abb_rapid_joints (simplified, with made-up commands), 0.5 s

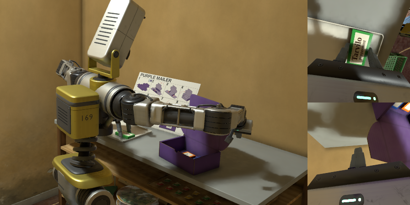R joints 99 65 -108 101 -87 32 -1, 559 -244 175, 60 44 -67, -59 81 0, 0. L joints 95 83 -121 114 -88 56 -50, 346 340 24, 6 -25 -97, -97 -24 1, 51. Torso joints 428. Base. Camera -667 -1367 768, 55 79 -28, 83 -56 5
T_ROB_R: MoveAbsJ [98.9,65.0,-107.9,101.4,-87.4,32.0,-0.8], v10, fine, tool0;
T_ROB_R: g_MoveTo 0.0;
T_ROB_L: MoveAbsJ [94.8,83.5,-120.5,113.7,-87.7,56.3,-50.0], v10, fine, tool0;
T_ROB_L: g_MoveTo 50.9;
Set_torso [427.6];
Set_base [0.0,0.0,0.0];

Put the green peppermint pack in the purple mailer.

T_ROB_R: g_MoveTo 0.5;
T_ROB_L: MoveAbsJ [97.9,86.0,-116.8,116.2,-86.0,62.8,-49.4], v80, fine, tool0;
T_ROB_L: g_MoveTo 40.9;
Set_base [0.0,0.2,0.0];
